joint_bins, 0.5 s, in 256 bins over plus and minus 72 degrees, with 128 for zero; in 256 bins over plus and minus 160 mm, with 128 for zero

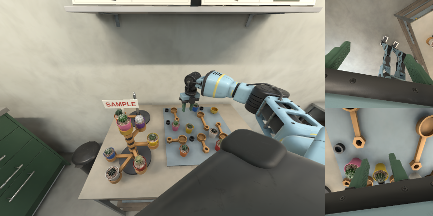R joints 94 62 -78 78 -96 87 32, 522 -471 125, -2 1 -100, -28 -96 -1, 41. L joints 25 125 14 115 130 -91 43, 334 396 420, 0 0 -100, 26 -97 0, 110. Torso joints 463. Base. Head -32 40. Camera 150 -45 590, 65 -41 -64, -53 -85 0

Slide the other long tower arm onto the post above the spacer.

126 129 128 90 142 151 109 95 128 128 128 128 128 128 128 255 128 128 128 128 128 128
